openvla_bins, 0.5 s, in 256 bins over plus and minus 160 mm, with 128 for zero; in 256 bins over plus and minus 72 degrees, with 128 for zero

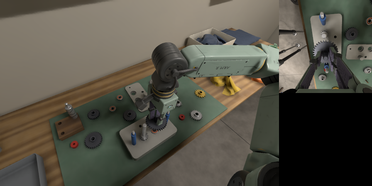R 65 90 502, -1 66 75, -47 -67 58, 23. Base. Camera 1421, 1 -66 -75

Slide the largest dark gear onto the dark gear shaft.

128 158 162 128 128 128 26 128 128 128
